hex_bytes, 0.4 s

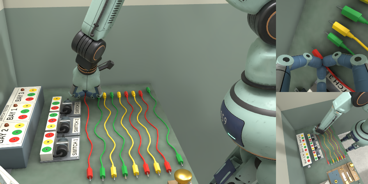R -182 462 975, -18 84 51, 10 53 -84, 3, tips 0 -9 130, 10 4 132, -9 4 131. Base. Camera 483, 0 42 91, 100 0 0

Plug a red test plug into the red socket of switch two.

7F57B2783800800800FFF8008327F17C37E07DB8367EB7E0800800800
